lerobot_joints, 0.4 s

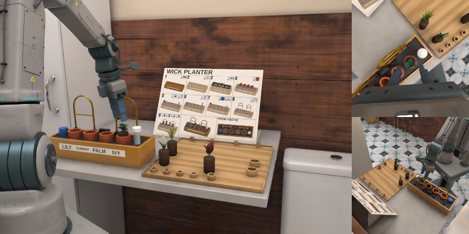R joints -46 12 -19 113 -4 48 45, 468 198 160, 17 -5 -98, -26 -97 0, 47. Torso joints 492. Camera -190 -641 427, 72 65 -25, 67 -75 -2
{"j1.pos": -46.2, "j2.pos": 12.3, "j3.pos": -18.9, "j4.pos": 112.7, "j5.pos": -4.3, "j6.pos": 48.2, "j7.pos": 45.4, "grip.pos": 42, "t1.pos": 491.5}

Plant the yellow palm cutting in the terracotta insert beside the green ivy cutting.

{"j1.pos": -41.2, "j2.pos": 9.6, "j3.pos": -19.4, "j4.pos": 102.2, "j5.pos": -2.6, "j6.pos": 60.1, "j7.pos": 32.5, "grip.pos": 56, "t1.pos": 491.4}
